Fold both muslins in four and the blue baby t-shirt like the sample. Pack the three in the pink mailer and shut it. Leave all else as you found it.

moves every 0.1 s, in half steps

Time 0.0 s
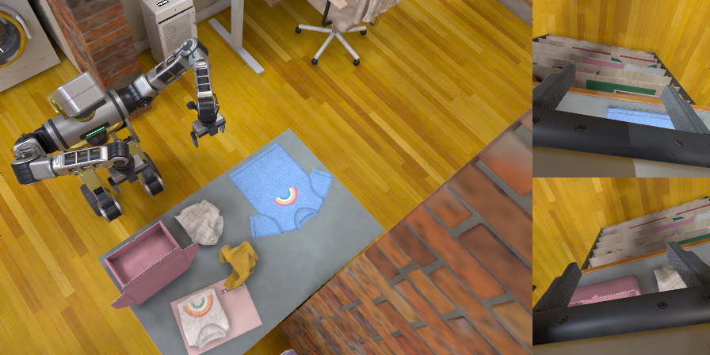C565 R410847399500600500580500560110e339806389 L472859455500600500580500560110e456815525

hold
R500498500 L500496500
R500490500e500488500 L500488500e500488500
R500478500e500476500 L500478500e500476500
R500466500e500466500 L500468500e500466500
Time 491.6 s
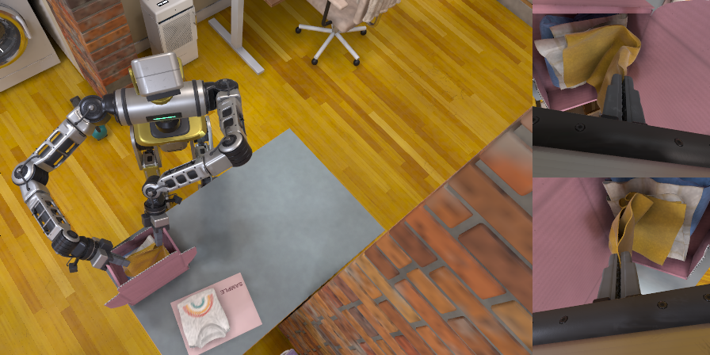C565 R414852328568573491450555568003e333822389 L437850344503579438549445432002e499779400

R488528516498502500500 L490526518
R488528516 L490526518
R490528514 L492526515
R492526511500500502500 L494524513
R492524511 L494522511
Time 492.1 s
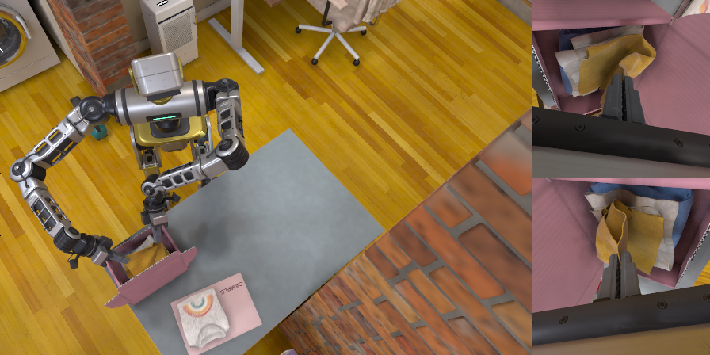C565 R411859332567573490451555568003e329824394 L435857349503579438549445432002e497782399

R492524511 L496520511
R493522509500502502500 L495520509e491504497
R493520507 L495520509
R495520507498500502500 L497520509
R495520509498500502500 L497520507502500500500
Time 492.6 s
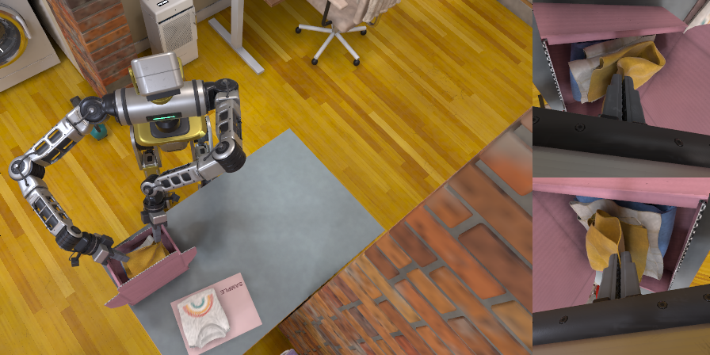C565 R410865335566574489450554568003e328825396 L434863351502579438549445432002e495784398

R497518507 L499518506
R497516505500500502500 L499514504
R498510502 L500508502
hold
L500500500
hold
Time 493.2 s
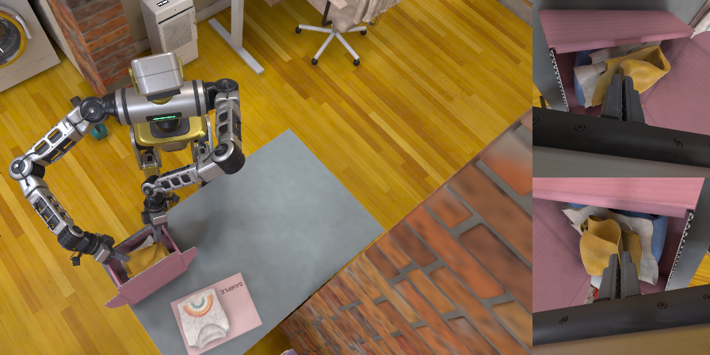C565 R409868336565575489450553568003e327826397 L433865352502579439549446432002e494786397

R500496498 L502496500
R506478489 L505480491
R513460478502500500500 L510462482500500502500
R517450475 L512454482502500502500
R515446480 L510450482e514470512
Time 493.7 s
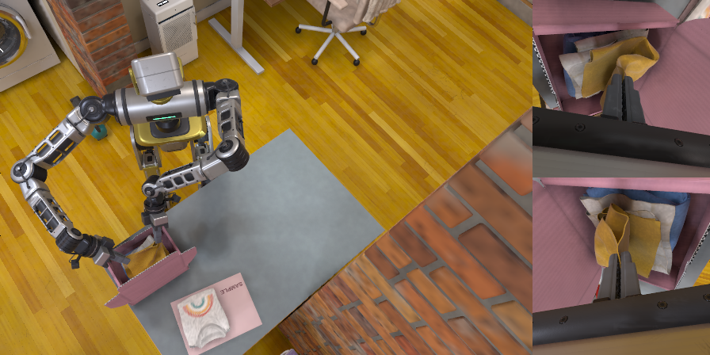C565 R412859331565575490450553569003e330824393 L435857348502580440550447431002e497783398

R510442486500500500500e511478480 L508446487e512468512
R507440491502498500500e510474482 L506442489502500502500e514470512
R505438495506500499500 L507438491505500503500
R504434497510502501500 L505436495507502505500
R504430499510500502500 L506430497509504507500
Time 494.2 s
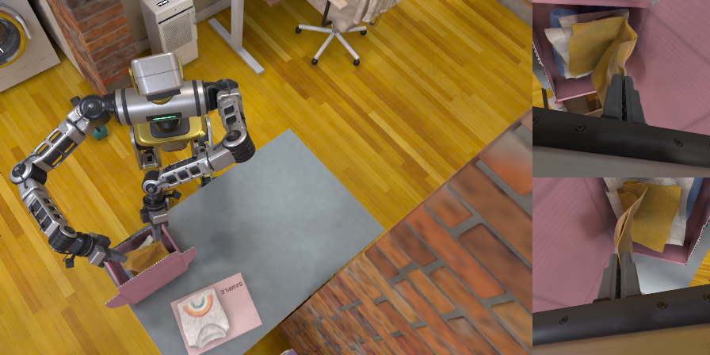C565 R414842329565576494450549572003e334818388 L437840346499582443551452429002e502775402

R504428501511500504500 L506428497509504507500
R504432501513502504500 L506430497509504507500
R504434501513502504500 L504436499509504507500e514478514
R501440506511502504500 L503440504509504505500
R498444510509504505500 L501444508509504505500
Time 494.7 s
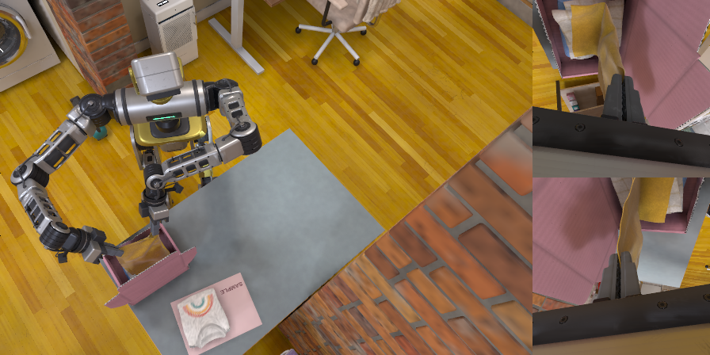C565 R414824331562579501449539577003e339810383 L438822346492587451550461423002e507770406

R496448513509504505500 L498448510509504505500
R492450517509502505500 L494450515509504505500
R489454522509504505500 L492454517509504505500
R489456522509504507500e498470500 L490456518509504507500e498496502
R489460520509504507500 L492460515509502507500e499488508
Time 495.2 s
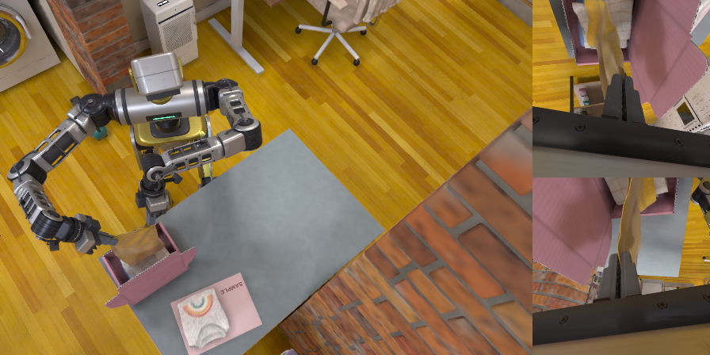C565 R412811336558581505451530582003e341803382 L436809351485590459549470418002e508767407

R490464518509504505500 L494466515507502505500
R490470518507502503500 L492470515505504503500
R492472515 L492472513504502501500
R492474515502502502500 L494474513504502501500
R492474515504502501500 L492476513504502501500
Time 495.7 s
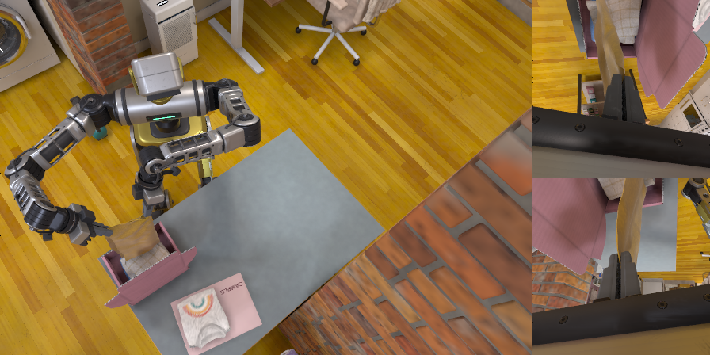C565 R410803340556582507452525584003e341799382 L434801354482591463548475416002e507764409

R492478515 L492478513
R492482513503500504500 L492480511502502502500
R492484511503502504500 L494482511503502504500
R494486511504502501500 L494486511
L497494507502500502500
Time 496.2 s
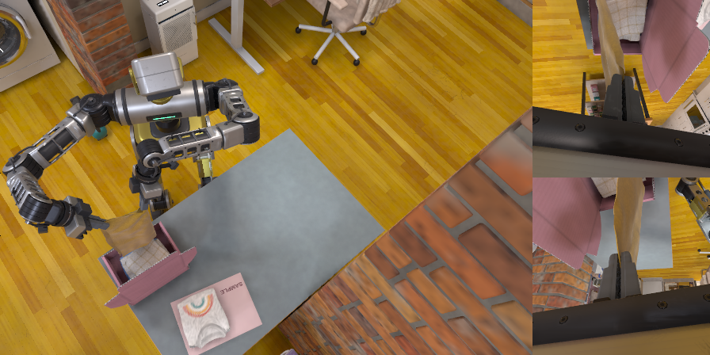C565 R408799344555583509452522585003e340796383 L433797357480591465548478415002e506763410

hold
hold
R500500500
hold
hold
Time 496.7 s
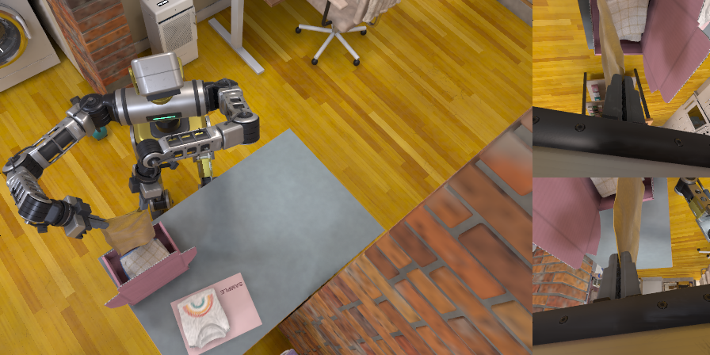C565 R408799344555583510452522585003e340796383 L433797358480592465548478415002e506763410

hold
hold
hold
hold
hold
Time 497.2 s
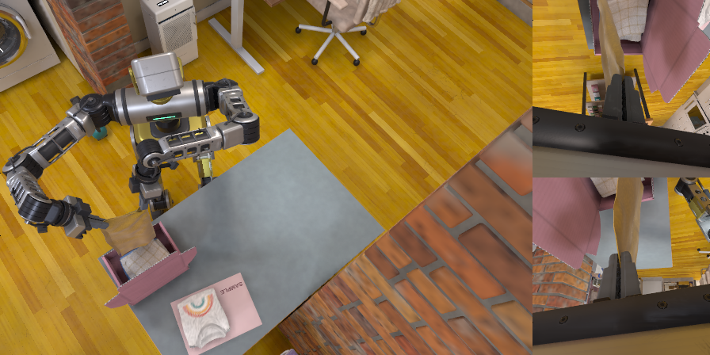C565 R408799344555583509452522585003e340796383 L433797357480592465548478415002e506763410

hold
hold
hold
R498502502 L496502503
R497506505 L495504507
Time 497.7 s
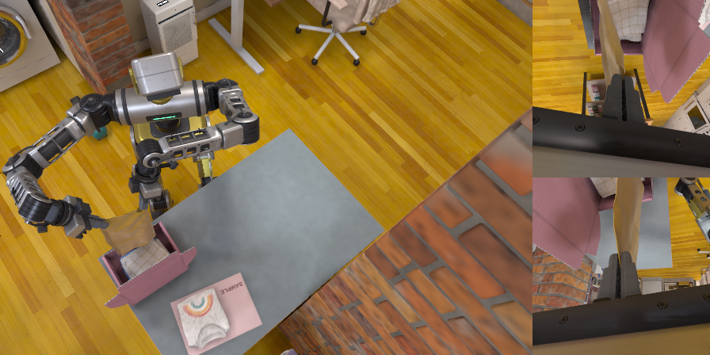C565 R407799344555583509452522585003e340796383 L432797358480592465548478415002e506763410

R495508507 L495508507
R497508505 L499510504
R498510502 L500510502
R500512500 L500510500
R500512498 L500514498
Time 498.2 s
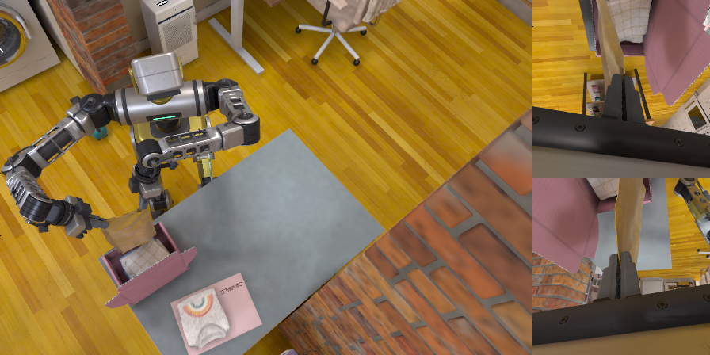C565 R407802345555583509452522585003e338798384 L432800359480592465548478415002e506763410

R501514496 L502516498
R505516493 L505516495e502500502
R507516493 L507516491e502502500
R507516491498500500500 L507516491500500498500
R508518487496498499500 L508518489498498498500
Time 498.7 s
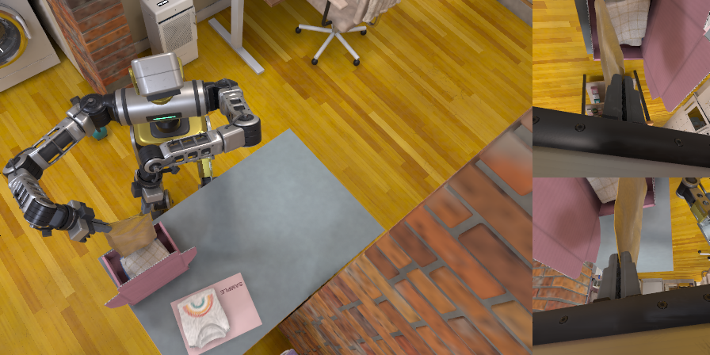C565 R408806343555583509452523585003e338800383 L433804357481592465548477415002e507765409

R510518484496498499500 L508518487496498499500
R510518482498498498500 L510518484495498497500
R512518482495498497500 L512518484
R513520480 L512520482496498499500
R513522480493500497500 L511520480493498497500
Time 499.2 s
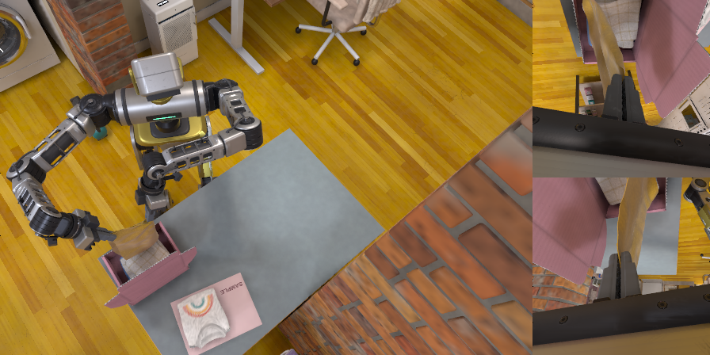C565 R411811338557582507451527583003e340803382 L436809352483590461549473417002e508767408

R513522478491498495500 L511522480493498495500
R511522478491498495500 L511524480493498495500
R513524478493498495500e502506498 L513524480491498495500
R515526476491498495500 L515524478491496495500
R514526474491498495500 L513526478491496495500
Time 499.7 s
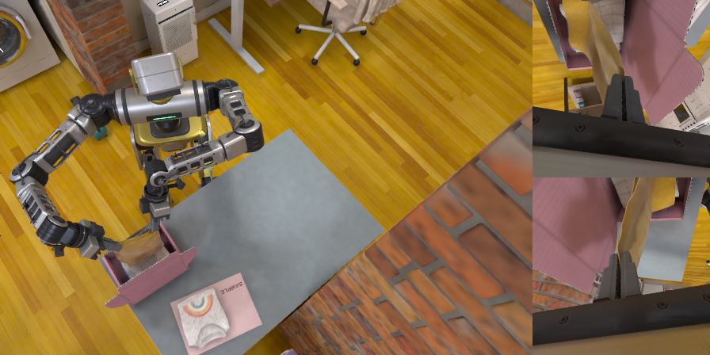C565 R415818331560580502451536579003e341805381 L439816346489588454550465421002e509769407

R514528474491498495500 L511528478491498495500
R514528474491496493500 L513530478491498493500e498502498
R514528474491496493500 L515528476491498493500
R514530472489498494500 L514530474491496493500
R516530469489498494500 L516534471489496494500
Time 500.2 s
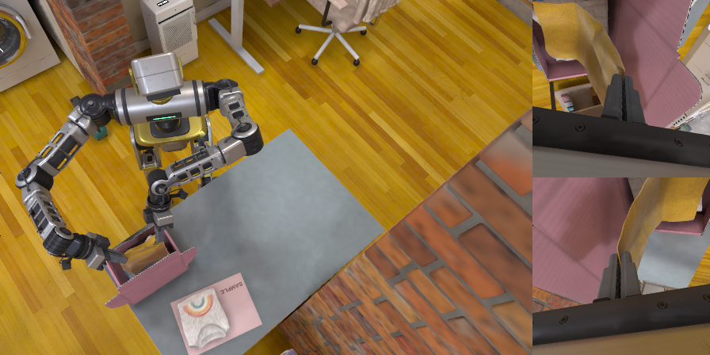C565 R419826324565576497451545574003e344810380 L443824339495584446549455426002e508771406

R518530469489496494500 L514532472489496494500
R516528473489496494500 L513530476489496494500
R511526476489498494500 L511528480491496491500
R509524480491498493500 L508526485493498493500
R508520483 L506522487493498497500
